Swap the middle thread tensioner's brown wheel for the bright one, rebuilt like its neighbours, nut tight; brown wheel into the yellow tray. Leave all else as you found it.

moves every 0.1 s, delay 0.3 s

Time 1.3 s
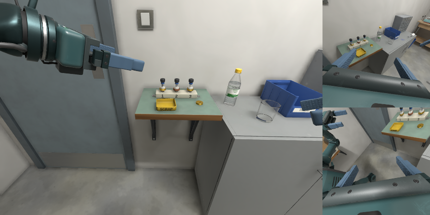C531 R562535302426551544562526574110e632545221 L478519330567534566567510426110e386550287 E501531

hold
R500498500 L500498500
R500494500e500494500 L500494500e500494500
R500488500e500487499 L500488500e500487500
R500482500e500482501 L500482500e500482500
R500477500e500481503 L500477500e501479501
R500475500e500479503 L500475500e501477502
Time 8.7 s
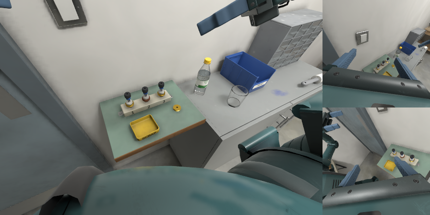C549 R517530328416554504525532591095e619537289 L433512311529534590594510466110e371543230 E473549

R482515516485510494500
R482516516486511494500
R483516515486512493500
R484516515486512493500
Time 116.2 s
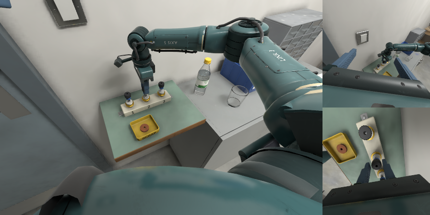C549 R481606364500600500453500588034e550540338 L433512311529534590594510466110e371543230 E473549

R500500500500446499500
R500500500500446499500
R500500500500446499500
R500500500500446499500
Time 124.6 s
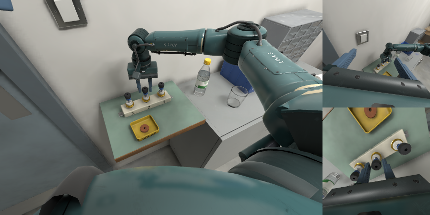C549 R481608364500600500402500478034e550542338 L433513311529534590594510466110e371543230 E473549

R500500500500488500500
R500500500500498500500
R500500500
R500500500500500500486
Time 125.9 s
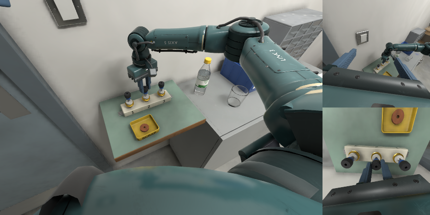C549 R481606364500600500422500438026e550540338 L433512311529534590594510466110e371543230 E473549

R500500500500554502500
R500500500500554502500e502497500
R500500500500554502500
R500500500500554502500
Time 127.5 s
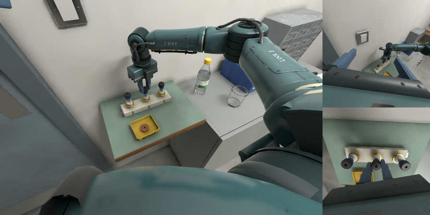C549 R481607365500600500580500559026e550541338 L433512311529534590594510466110e371543230 E473549

R500501499499554501500e500497500
R500501499499554501500
R500501499500554502500
R500501499500554502500
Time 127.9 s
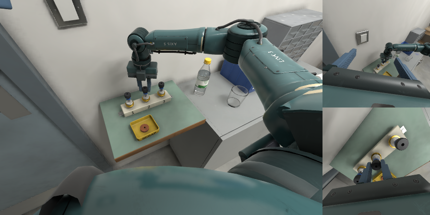C549 R481607365501600500599499484026e549541338 L433512311529534590594510466110e371543230 E473549

R500501499500554502500
R500501499500554502500
R500501499500551501500
R500501499500532501500
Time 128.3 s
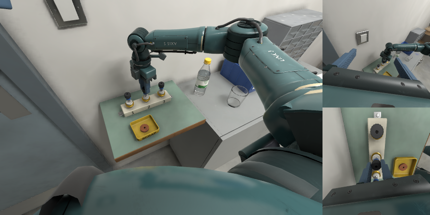C549 R481607365501600500558499418026e549541338 L433512311529534590594510466110e371543230 E473549

R500501499500512501500
R500501500500502500500
hold
hold
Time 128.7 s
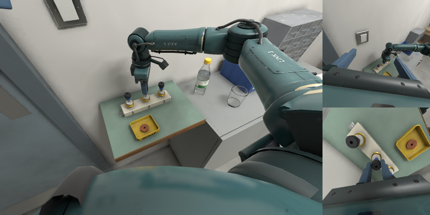C549 R481607364500600500494500400026e550541338 L433512311529534590594510466110e371543230 E473549

R500501499500499500510
R500501499500499500508
hold
R500499501
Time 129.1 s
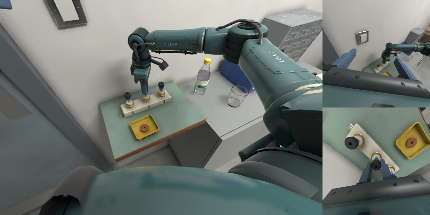C549 R481607365500600500492500400026e550541338 L433512311529534590594510466110e371543230 E473549

R500499501500497500500
R499499500500478500500
R499500500501458499500
R500500500501448499500e500497500
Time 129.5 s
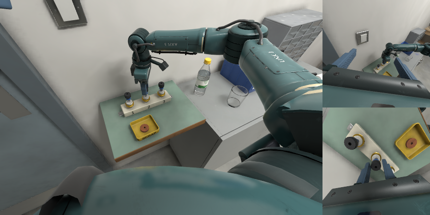C549 R481607364500600500493500400034e550542338 L433512311529534590594510466110e371543230 E473549

R500500500500446499500
R500500500500446499500
R500501500500446499500
R500500500500445499500
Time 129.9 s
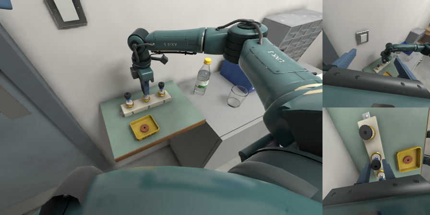C549 R481608364500600500551500414034e550541338 L433512311529534590594510466110e371543230 E473549

R500500500500445500500
R500500500501446500500
R501500500501446499500
R500499500501446499500
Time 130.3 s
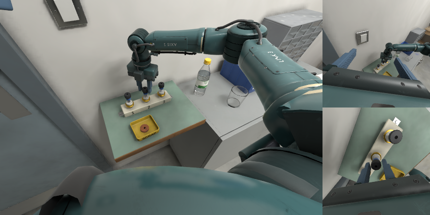C549 R481608364501600500597499477034e549542338 L433513311529534590594510466110e371543230 E473549

R499500500500446499500
R500500500500446499500
R500500500500446499500
R500500500500446499500
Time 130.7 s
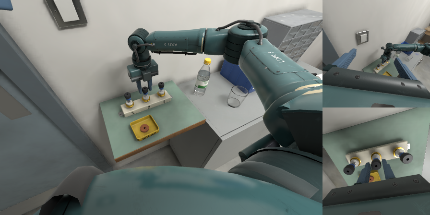C549 R481608364500600500584500554034e550542338 L433512311529534590594510466110e371543230 E473549

R500500500500446499500
R500500500500446499500e500497500
R500500500500446500500
R500500500500446500500
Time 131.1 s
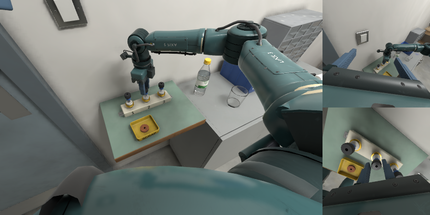C549 R481608364501600500520500598034e550542338 L433512311529534590594510466110e371543230 E473549

R500500500501446499500
R500500500501446499500
R500500500500446499500
R500500500500446499500
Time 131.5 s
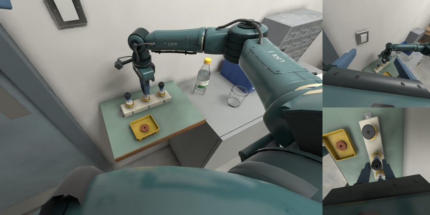C549 R481607364500600500444500583034e550541338 L433512311529534590594510466110e371543230 E473549

R500500500500446499500
R500500500500445499500
R500500500500446499500
R500500500501446499500
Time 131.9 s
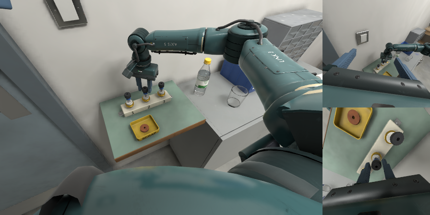C549 R481607364500600500402500518034e550542338 L433512311529534590594510466110e371543230 E473549

R500500500501449499500
R500500500500468500500
R500500500500488500500
hold
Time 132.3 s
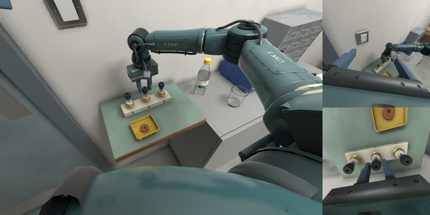C549 R481607364500600500418500442034e550542338 L433512311529534590594510466110e371543230 E473549

hold
R500500500500501500486
hold
hold
hold
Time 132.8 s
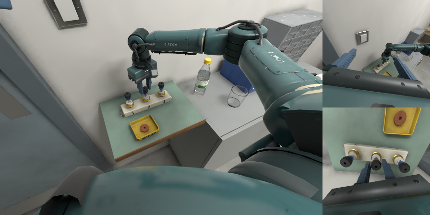C549 R481607364500600500431500427034e550542338 L433512311529534590594510466110e371543230 E473549

R500500500499503500500
R500500500499522500492e499497500
R500500500500542501500
R500500500500552501500
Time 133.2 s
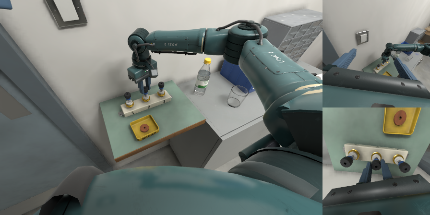C549 R481607364500600500431500428026e550542338 L433512311529534590594510466110e371543230 E473549

R500500500500554501500
R500500500500554501500
R500500500500554502500
R500500500500554502500e502498500
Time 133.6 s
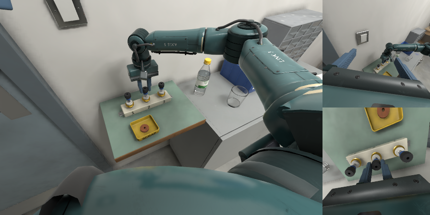C549 R481608364501600500404501471026e550541338 L433512311529534590594510466110e371543230 E473549

R500500500500554502500
R500500500500554502500
R501500500500554502500
R501500500500554502500
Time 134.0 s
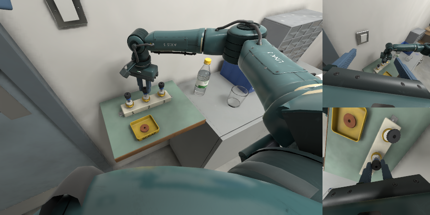C549 R481607364501600500412501548026e549541338 L433512311529534590594510466110e371543230 E473549

R501500500500555501500
R501500500500554501500e501497500
R501500500500554501500
R501500499500554501500
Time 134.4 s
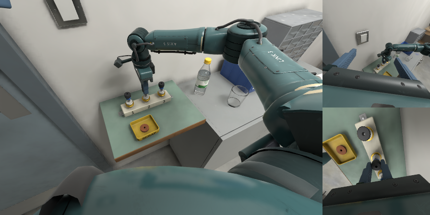C549 R481607364501600500473501596026e550541338 L433512311529534590594510466110e371543230 E473549

R501500499500554501500
R501500499500554501500
R501500499500554501500
R501500499500554501500
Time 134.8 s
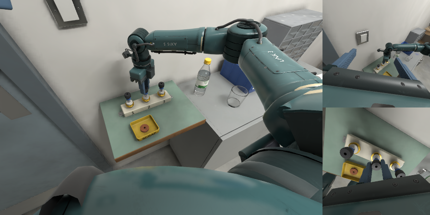C549 R481608365500600500550500586026e550541338 L433512311529534590594510466110e371543230 E473549

R501500499499554501500e500498500 Le500499500
R500500499499554501500
R500500499499552501500
R500500499499540501500
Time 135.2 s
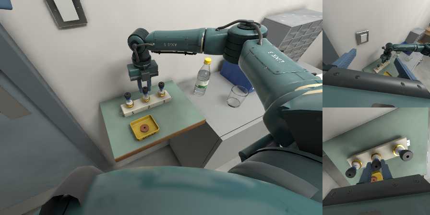C549 R481608365500600501597500524026e550542338 L433512311529534590594510466110e371543230 E473549

R500500499500526501500
R500500499500519501500
R500500499500518501500
R500500499500518501500
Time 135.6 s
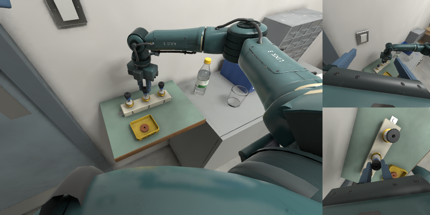C549 R481607365501600500589499454026e549541338 L433512311529534590594510466110e371543230 E473549

R500500499500520501500
R500500499500532502500
R500500499500546502500e502499500
R500500499500552502500 Le501501502
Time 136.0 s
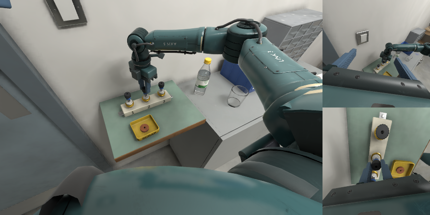C549 R481607365501600500573499432026e549541338 L433512311529534590594510466110e371543230 E473549

R500500499500550501500
R500500499500532501500
hold
hold
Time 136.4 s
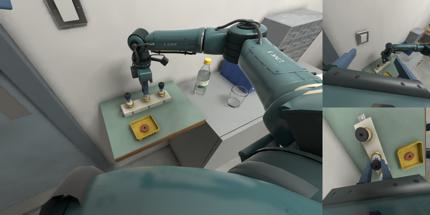C549 R481608364501600500521499402026e549541338 L433512311529534590594510466110e371543230 E473549

hold
R500500500500500500510
R500500500500500500508
hold
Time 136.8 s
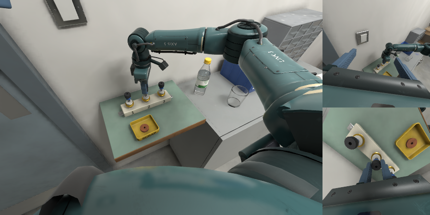C549 R481607364500600499493500400026e550541338 L433512311529534590594510466110e371543230 E473549

hold
R500500500501487500500
R500500500501466500500
R500500500500450500500
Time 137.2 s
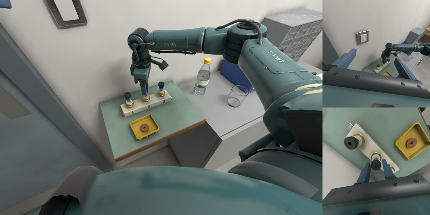C549 R481607364501600499493499400034e549541338 L433512311529534590594510466110e371543230 E473549

R500500500500445499500e500496500
R500500500501444499500
R499500500501444499500
R500500500500444499500
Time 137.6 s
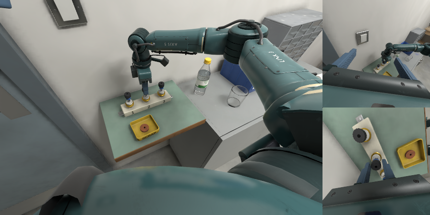C549 R481607364500600500535500406034e550542338 L433512311529534590594510466110e371543230 E473549

R500500500500444499500
R500500500500444499500
R500500500500444499500
R500500500500444499500
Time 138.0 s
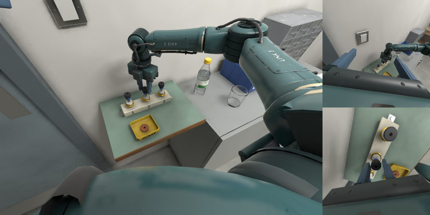C549 R481607364500600500592500462034e550541338 L433512311529534590594510466110e371543230 E473549

R500500500501444499500
R500500500501444500500
R500500500500444500500
R500500500500444499500
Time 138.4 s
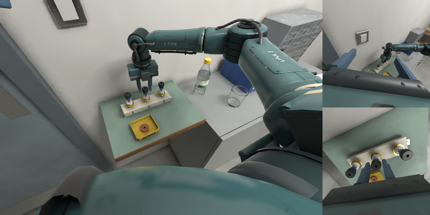C549 R481607364501600500591500542034e550541338 L433512311529534590594510466110e371543230 E473549

R500500500500444499500
R500500500501443499500e500497500
R500500500501444499500
R500500500500444499500
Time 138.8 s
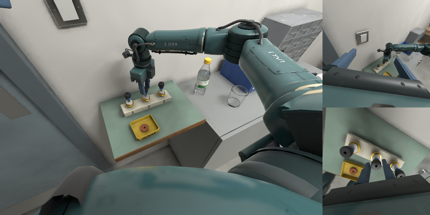C549 R481607364500600500531500595034e550542338 L433512311529534590594510466110e371543230 E473549

R500501500500444499500
R500500500500444499500
R500500500500444499500
R500500500500444499500
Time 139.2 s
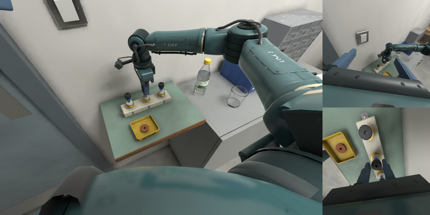C549 R481608364500600500450500587034e550542338 L433513311529534590594510466110e371544230 E473549

R500500500501444499500
R500500500501444499500
R500500500500444499500
R500500500500444499500
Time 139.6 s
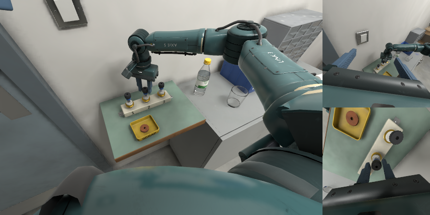C549 R481608364500600500402500522034e550542338 L433513311529534590594510466110e371544230 E473549

R500500500500444499500
R500500500500456499500
R500500500500478500500
hold
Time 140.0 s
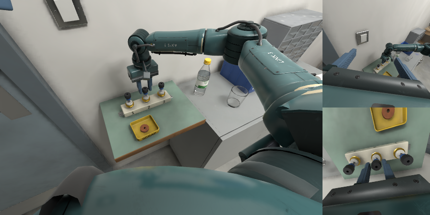C549 R481608364500600500418500443034e550542338 L433513311529534590594510466110e371544230 E473549

hold
hold
R500500500500500500484
hold
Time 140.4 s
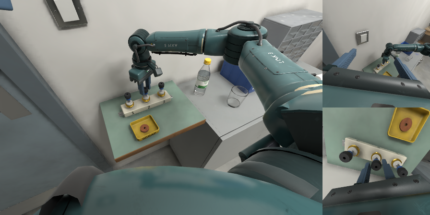C549 R481608364500600500447500415034e550542338 L433513311529534590594510466110e371544230 E473549

hold
hold
R500500500500512500500
R500500500500534500500e500496500
R500500500500549500500
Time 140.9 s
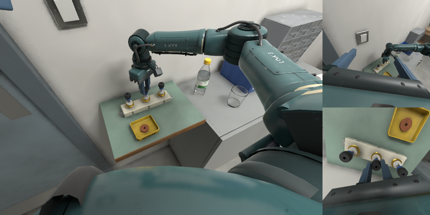C549 R481608364500600500447500415026e550542338 L433513311529534590594510466110e371544230 E473549

R500500500499553501500
R500500500500554501500
R500500500500554501500
R500500500500554502500
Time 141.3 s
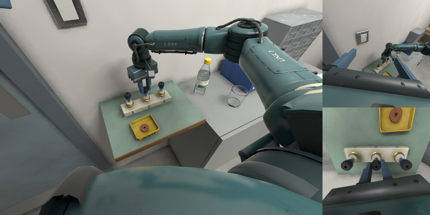C549 R481607364501600500417501445026e550541338 L433512311529534590594510466110e371543230 E473549

R500500500500554502500
R500500500500554502500
R500500500500555502500e502496500
R500500500500554502500
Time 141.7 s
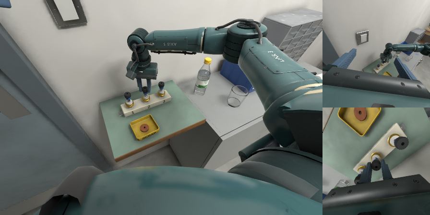C549 R481608364501600500402501520026e549541338 L433512311529534590594510466110e371543230 E473549

R501500500500554502500
R501500500500554502500
R501500500500554501500
R501500500500554501500
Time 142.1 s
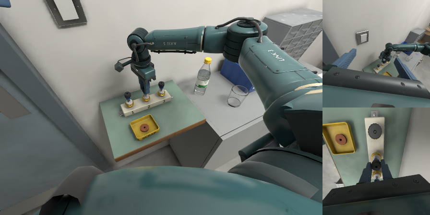C549 R481607364501600500446501584026e549540338 L433512311529534590594510466110e371543230 E473549

R501500499500554501500
R501500499500555501500
R501500499500555501500
R501500499500554501500
